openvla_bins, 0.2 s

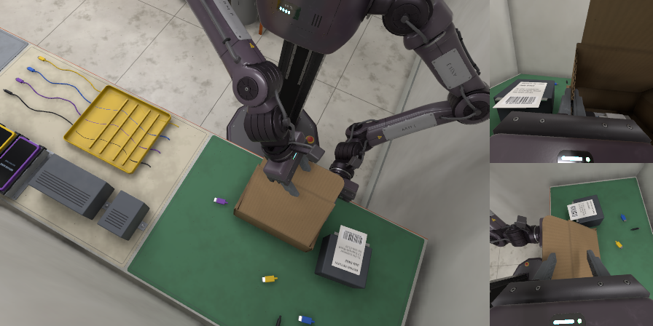R 130 39 714, 43 54 72, -46 82 -34, 60. L 215 143 826, -45 83 -33, -89 -44 12, 2. Base. Camera 910, 5 -37 -93

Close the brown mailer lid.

131 125 141 131 129 128 140 128 128 128 128 128 128 3 128 128 128
